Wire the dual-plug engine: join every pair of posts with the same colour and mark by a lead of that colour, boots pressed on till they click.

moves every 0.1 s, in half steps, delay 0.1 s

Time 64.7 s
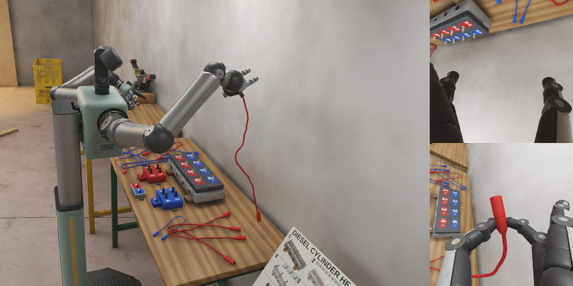C523 R528590610514531594574433511010t500485643i523584643m500513645r477588641e462618525 L399668794584554491510500599126t500576645i523400631m500426647r477397629e293656749

R480506516495494497500
R461518536488488496500
R445544552483484498500
R440570561477480497500
R445586561475480496500e504498505
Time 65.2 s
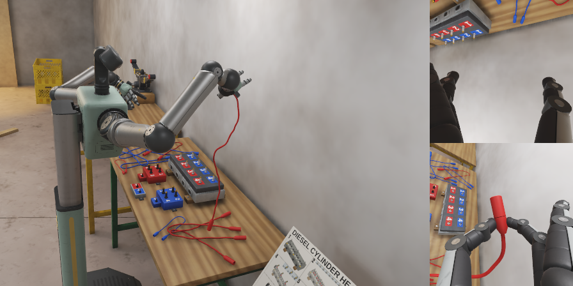C523 R521596617508538592571433522010t500485643i523584643m500513645r477588641e463618525 L399668794584554491510500599126t500576645i523400631m500426647r477397629e293656749

R451596558476480498500
R458600553480480499500
R465602549481480497500
R473596542476478490500
R480584537470474480500e525466534
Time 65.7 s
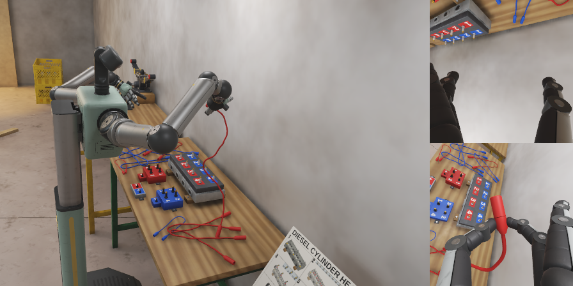C523 R508622633493557582563439548010t500485643i523584643m500513645r477588641e466619527 L399668795584554491510500599126t500576645i523400631m500426647r477397629e293656749

R486572531469470470500
R489560526471470462500t500534479m500450457
R490556522472468458500t500537475m500448450
R491554520476466456500t500534479m500450457
R492554519481466456500t500530483i500503498m500454464r500499500
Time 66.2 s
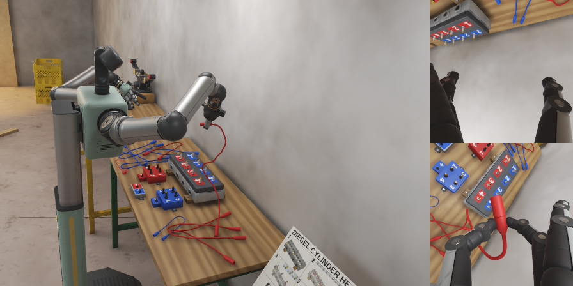C523 R505643642494579561528443577010t500485643i523584643m500513645r477588641e472610537 L399668795584554491510500599126t500576645i523400631m500426647r477397629e293656749

R493552517483466455500t500525488i500501499m500460473r500497502
R492550516483466455500t500519492m500466480
R492550516483466455500t500517493i500503498m500470483r500501499e508482523
R492550519481468456500i500506497r500503498e510478528
R492552519479466455500t500521491i500507496m500468481e515480535
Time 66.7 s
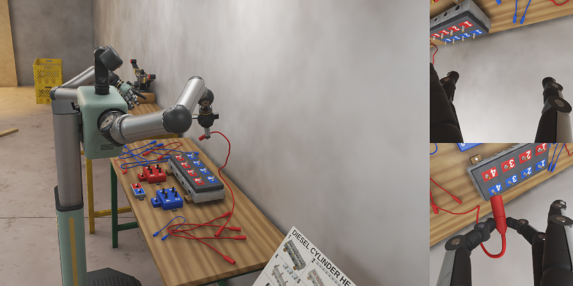C523 R504658647513588546479457588011t500484644i523581645m500513646r477585643e475606543 L399668795584554491510500599126t500576645i523400631m500426647r477397629e293656749

R491554518480464457500t500521490e518488534
R492554519485460460500r500504497e517498527
R493556517493458462500t500519491m500471483e514516508
R492556514500454466500t500521490i500501499m500468481e511536488
R493556512509450471500t500525487m500463475r500505497e504560463
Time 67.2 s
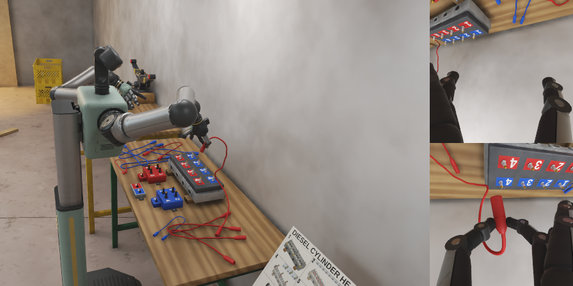C523 R503673653533585541437487577011t500484644i523588641m500513646r477584643e479604551 L399668795584554491510500599126t500576645i523400631m500426647r477397629e293656749

R494556515516448474500t500529484m500458470
R494556515520448479500t500533481m500454464
R494556515523448483500t500536477m500451458
R497558519527448487500t500539473m500448451
R499562520530446491500
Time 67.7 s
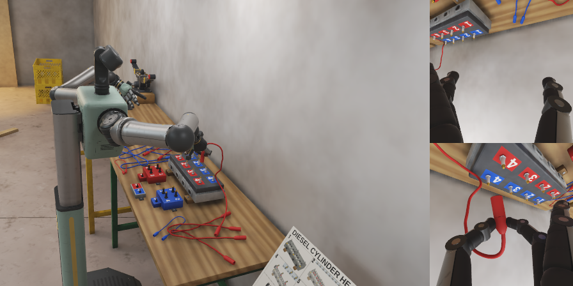C523 R502689659526571565408499538010t500484644i523584643m500512645r477588640e478625538 L399668795584554491510500599126t500576645i523400631m500426647r477397629e293656749

R500570521531448494500t500538474
R499574522529454497500e520538522
R498566521519470499500
R498546517
R495526509503498499500t500536476m500449455
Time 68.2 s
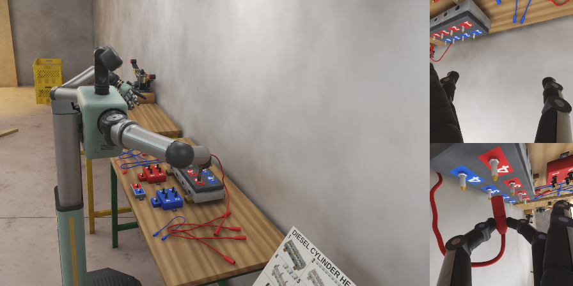C523 R501707665498553585400500497010t500485644i523584643m500513645r477589640e480638538 L399668795584554491510500599126t500576645i523400631m500426647r477397629e293656749

R496506500t500531481i500503498m500454463r500498501
Rt500527486i500501500m500459472r500496503
Rt500521490m500465479
Rt500517493i500502499m500470484r500498501
Rt500518492i500503498r500501499
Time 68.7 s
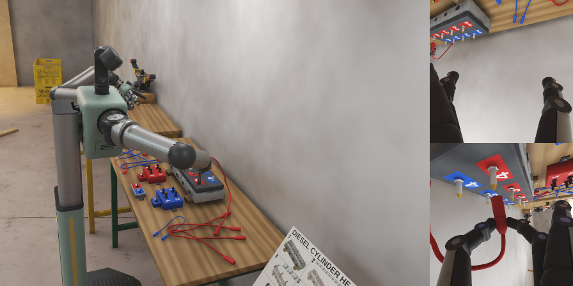C523 R501711666497552585400500496011t500484644i523584643m500513645r477586642e481639540 L399668795584554491510500599126t500576645i523400631m500426647r477397629e292656748

R501498498
hold
Ri500503498m500471484r500506496
R499498497
hold
hold
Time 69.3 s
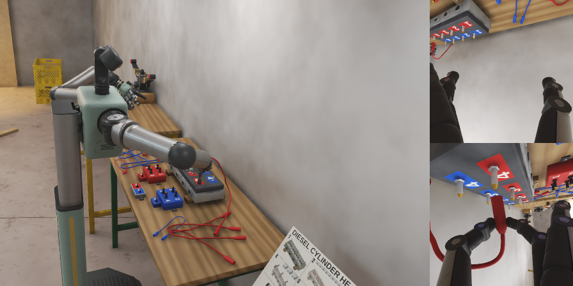C523 R501711666497552585400500496011t500484644i523585642m500513646r477583644e481639540 L399668795584554491510500599126t500576645i523400631m500426647r477397629e292656749

hold
R505504496500500509500
R508510493500500518500
R505514496500500513500t500521490m500468482
R501514498t500525487m500463476
R497516496
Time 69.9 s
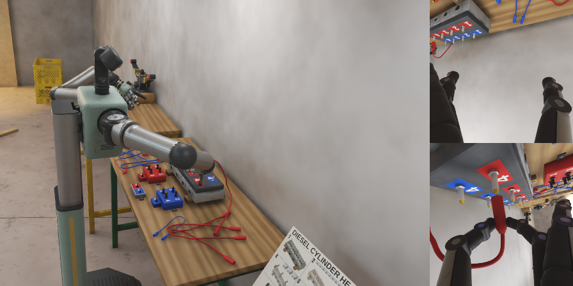C523 R502713666493552585400492496011t500484644i523586642m500513646r477583644e482640541 L399668795584554491510500599126t500576645i523400631m500426647r477397629e293656749

R497514496t500520491i500502499m500470484r500505497
R498508499500500500500t500519491m500471484
Ri500502498
Ri500502499
hold
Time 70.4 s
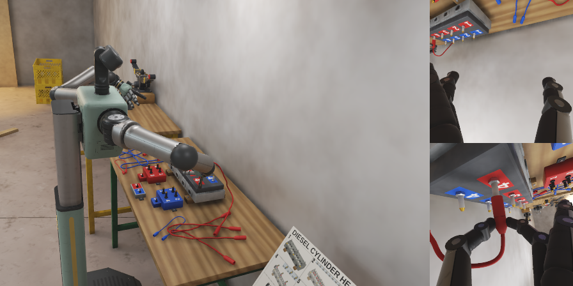C523 R502716666492552585400491496011t500484644i523587641m500513646r477586642e483641542 L399668795584554491510500599126t500576645i523400631m500426647r477397629e293656748

Ri500498501
Ri500499501
R497498496
Ri500499500
R497498496i500500499
hold
Ri500497502
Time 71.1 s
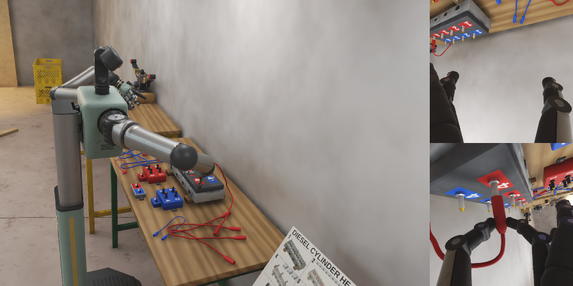C523 R502716666492552585400491496011t500484644i523586641m500513646r477587641e483641542 L399668795584554491510500599126t500576645i523400631m500426647r477397629e293656748

Ri500493503
R499504497
R499514497i500497501
R496522498i500497501
R497526496t500521490m500468482r500502499
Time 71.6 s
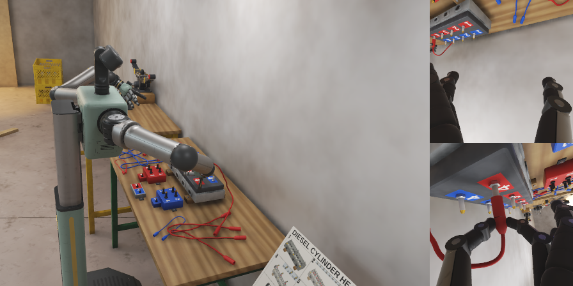C523 R502717666492552585400492496011t500484644i523580644m500513646r477587641e483642542 L399668795584554491510500599126t500576645i523400631m500426647r477397629e293656748

R497532496t500525486m500463476
R497532496t500529483m500458470
R496532495t500532480m500454464
R496528495t500535477m500451458
Rt500538473m500448452
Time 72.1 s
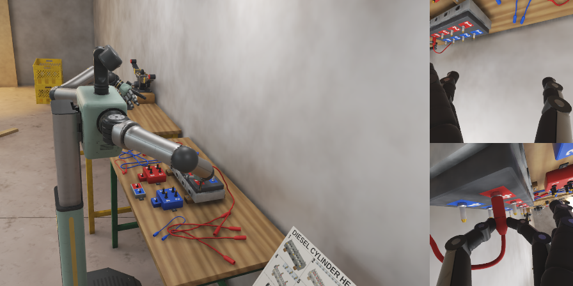C523 R503722666493551586400492496010t500485643i523578645m500513645r477589640e484644544 L399668795584554491510500599126t500576645i523400631m500426647r477397629e293656749

R495510497e501510503
Rt500537474e498512499
hold
hold
R495508497
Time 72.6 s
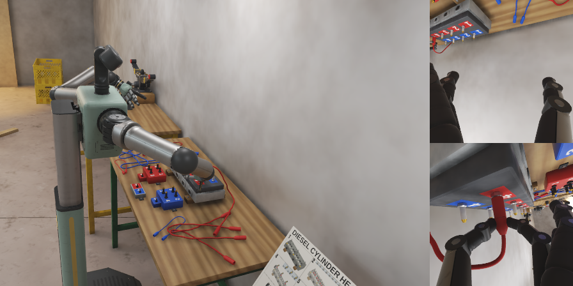C523 R503722666493551586400492496010t500485643i523578645m500513645r477589640e483645543 L399668795584554491510500599126t500576645i523400631m500426647r477397629e293656749

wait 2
R495504497
Rt500521489m500467481
Rt500501500m500499500
Rt500499500m500500501
hold
Rt500500499m500500499
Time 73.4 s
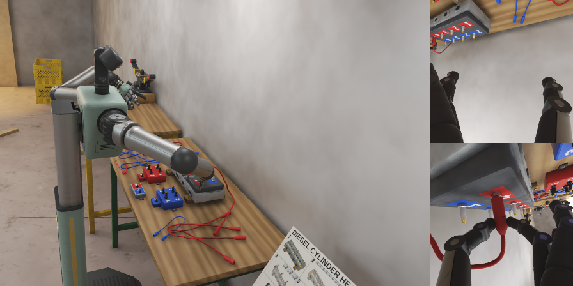C523 R502722666493552585400492496014t500483644i523578645m500515646r477589640e483645543 L399668795584554491510500599126t500576645i523400631m500426647r477397629e293656748

R496500498t500500499i500502499m500501499r500501499
Rt500496500i500503499m500505499r500502499
Rt500491501i500514493m500511500r500508494
Rt500489501i500517491m500509501r500509493
Rt500492501i500516490r500508494
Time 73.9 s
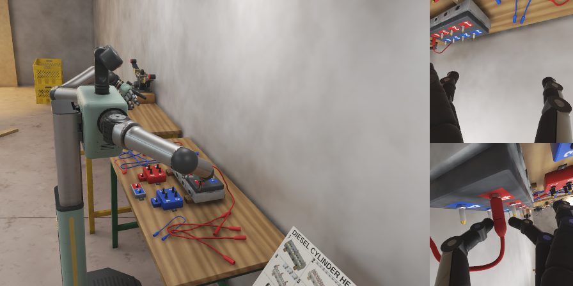C523 R502722666492552585400491496026t500477644i523585642m500521646r477592638e483645543 L399668795584554491510500599126t500576645i523400631m500426647r477397629e292656748

Rt500497501i500511492r500508494
Ri500507494
R502490488t500501500i500506495r500503497
R506476467498500499500r500503497
R511456440491500500500t500501500
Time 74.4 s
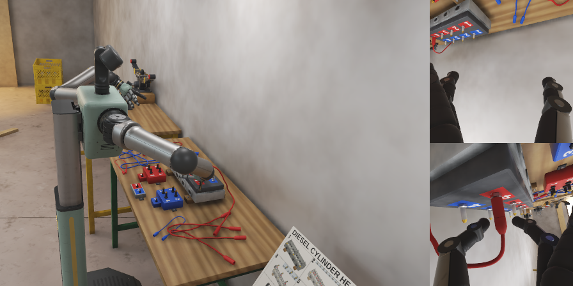C523 R503721664492552585400491496034t500472645i523601631m500524647r477600632e483645542 L399668795584554491510500599126t500576645i523400631m500426647r477397629e292656748

R517436416478502499500
R522428403467502498500
R525428398462502500500
R530440401454504505500r500504496
R532458406446504508500e512444520
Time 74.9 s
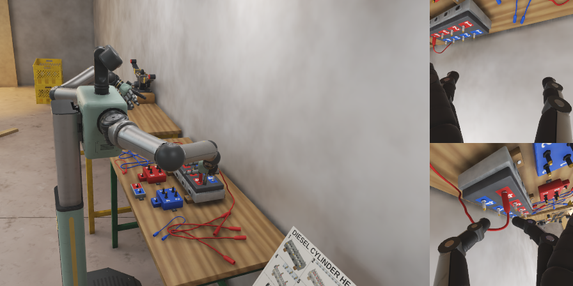C523 R508705640494572569400491501033t500473645i523603629m500524647r477600632e472636529 L399668794584554491510500599126t500576645i523400631m500426647r477397629e292656748

R532478415441506509500e535440546
R531496426438508510500r500503498e548442564
R525516436437508507500e554444581
R524532442437510503500r500503497e554452590
R526548448438512501500r500501499e554464599
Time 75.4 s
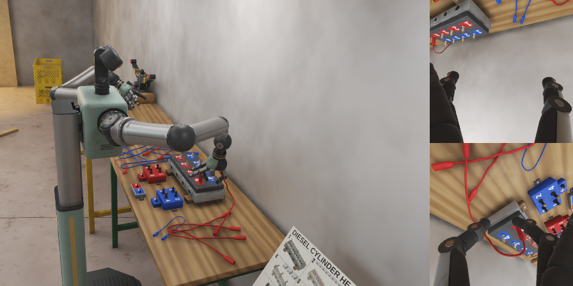C523 R516704619490597524402487514033t500473645i523603629m500524647r477602630e479622541 L399668795584554491510500599126t500576645i523400631m500426647r477397629e293656749

R526572451441512500500e556484612
R529592454445512498500e554498624
R530606457447512497500e549518628
R529612463454510498500e544550626
R522616471463508501500e534574618
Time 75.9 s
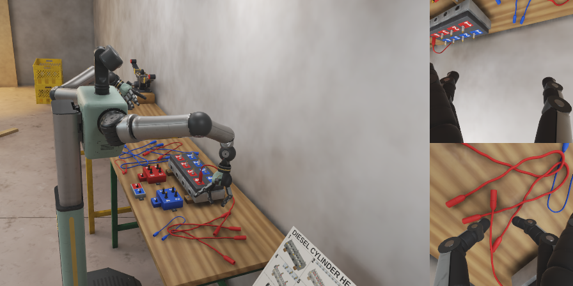C523 R523727606489596474405498530033t500473645i523603629m500524647r477603629e493620570 L399668795584554491510500599126t500576645i523400631m500426647r477397629e292656748

R514602478475506500500
R507576488
R501544494e503538515
R497516496501500498500e501520503
Re500506500
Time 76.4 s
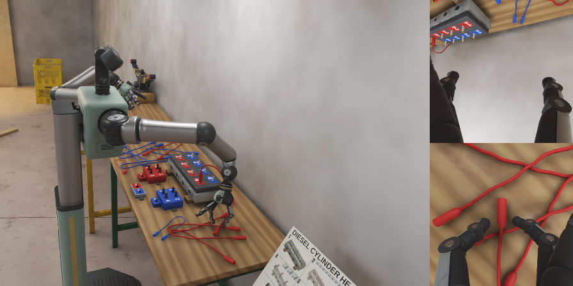C523 R526748602487591460406502534033t500473645i523603629m500524647r477602629e499635589 L399668795584554491510500599126t500576645i523400631m500426647r477397629e292656748

R498500499500500500500
hold
hold
hold
R498504495509504496500
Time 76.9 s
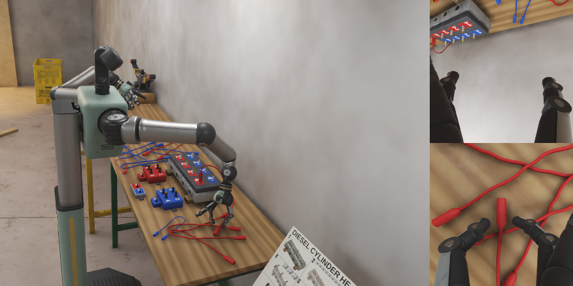C523 R526748602487590459406502534033t500473645i523603629m500524647r477602629e499636589 L399668795584554491510500599126t500576645i523400631m500426647r477397629e292656748

R498510492518510492500
R495514488523512492500
R496514491520510492500
R498518495512506495500
R498520499e499520488
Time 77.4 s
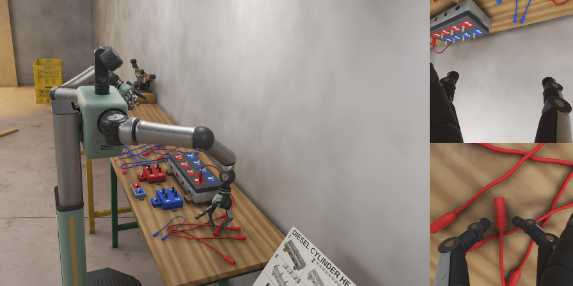C523 R526751601491596474409503542033t500473645i523603629m500524647r477602629e497636576 L399668794584554491510500599126t500576645i523400631m500426647r477397629e292656748

R497518501e501528494
R500512500
R499506497
hold
R497500496
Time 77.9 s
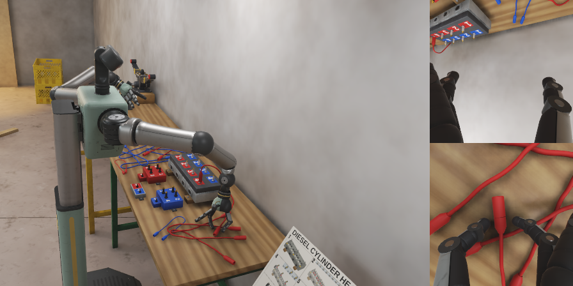C523 R526755601491596475409503542033t500473645i523603629m500524647r477602629e497640574 L399668795584554491510500599126t500576645i523400631m500426647r477397629e292656748

Rt500503500m500497500
Rt500505500m500495500
hold
Rt500505500m500495500
Rt500505500m500495500
Rt500505500m500495500
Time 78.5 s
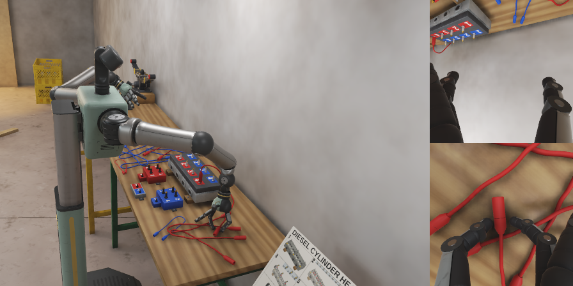C523 R526755601491596475409503542024t500478645i523603629m500520647r477602629e497640574 L399668795584554491510500599126t500576645i523400631m500426647r477397629e292656748

Rt500505500m500495500
Rt500505500m500495500
Rt500502500m500495500
Rt500515493i500499501m500476488r500497502
Rt500530483i500496504m500456469r500494505
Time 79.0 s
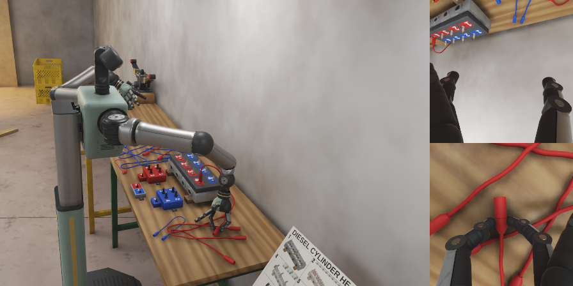C523 R526755601491596475409503542015t500483645i523603629m500515647r477602629e497640574 L399668795584554491510500599126t500576645i523400631m500426647r477397629e292656748

Rt500540471i500493506m500447449r500494505
Ri500492506m500448451r500494505
Rt500539472i500493505m500447450r500494505
Rt500538474i500494505r500493505
Ri500493504r500493504
